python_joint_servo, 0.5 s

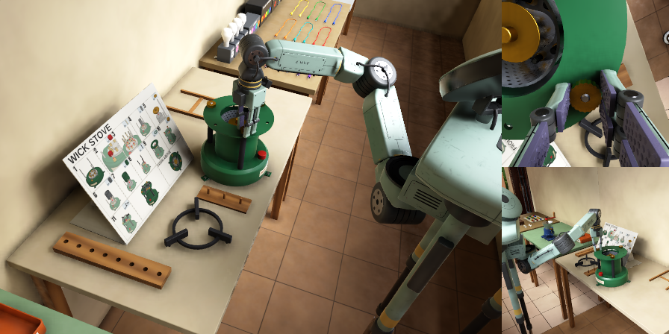R joints 51 119 -78 94 -61 99 147, 706 20 237, 0 -1 -100, -99 15 0, 27. Torso joints 616. Base. Camera 175 835 959, 38 -63 -67, -80 -59 10
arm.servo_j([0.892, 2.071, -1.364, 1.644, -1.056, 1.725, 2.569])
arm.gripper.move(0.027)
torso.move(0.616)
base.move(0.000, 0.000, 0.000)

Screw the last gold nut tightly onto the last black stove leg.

arm.servo_j([0.891, 2.072, -1.364, 1.643, -1.055, 1.723, 2.571])
arm.gripper.move(0.042)
